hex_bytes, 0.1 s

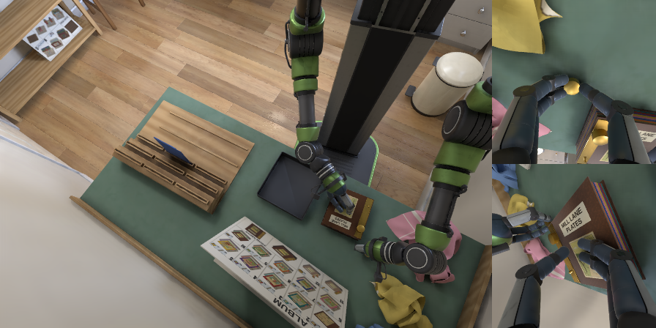R 227 952 184, 40 71 -58, -41 70 58, 12, tips 0 -16 146, 12 14 147, -12 14 147. L 294 994 41, 0 100 0, -94 0 33, 16, tips 0 16 145, 12 -16 146, -12 -18 146. Base. Camera 1011, -11 93 35, 99 12 0

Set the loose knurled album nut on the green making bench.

800800800800800800C20800800800800800800800800800800800800800800800FD480083881A8007D38168007D3815800800800
